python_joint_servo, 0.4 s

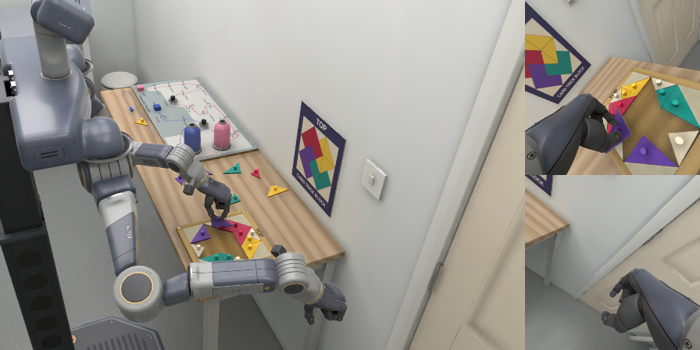R joints 87 69 -79 71 80 -58 -23, 476 -559 143, 0 0 -100, 100 0 0, 18, tips 15 24 125, 15 70 126, 7 43 74, -10 40 66, -22 39 60. L joints 9 25 -65 99 1 -79 38, 423 -59 71, 0 0 -100, -93 37 0, 1, tips 15 -34 124, 16 -57 125, 6 -44 66, -10 -41 60, -22 -41 54. Torso joints 660. Base. Camera -54 -1153 1094, 40 71 -58, 89 -44 8
right.servo_j([1.525, 1.202, -1.373, 1.231, 1.395, -1.019, -0.404])
right.gripper.move(0.018)
right.move_thumb(0.015, 0.024, 0.125)
right.move_index(0.015, 0.070, 0.126)
right.move_middle(0.007, 0.043, 0.074)
right.move_ring(-0.010, 0.040, 0.066)
right.move_little(-0.022, 0.039, 0.060)
left.servo_j([0.166, 0.433, -1.128, 1.732, 0.018, -1.381, 0.655])
left.gripper.move(0.001)
left.move_thumb(0.015, -0.034, 0.124)
left.move_index(0.016, -0.057, 0.125)
left.move_middle(0.006, -0.044, 0.066)
left.move_ring(-0.010, -0.041, 0.060)
left.move_little(-0.022, -0.041, 0.054)
torso.move(0.660)
base.move(0.000, 0.000, 0.000)

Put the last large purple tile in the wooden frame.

right.servo_j([1.526, 1.202, -1.373, 1.232, 1.394, -1.019, -0.403])
right.move_ring(-0.010, 0.040, 0.065)
right.move_little(-0.021, 0.039, 0.059)
left.servo_j([0.031, 0.420, -1.103, 1.694, -0.148, -1.486, 0.933])
left.gripper.move(0.000)
left.move_thumb(0.017, -0.040, 0.122)
left.move_index(0.017, -0.052, 0.124)
left.move_middle(0.006, -0.045, 0.066)
left.move_ring(-0.010, -0.041, 0.059)
left.move_little(-0.021, -0.041, 0.053)
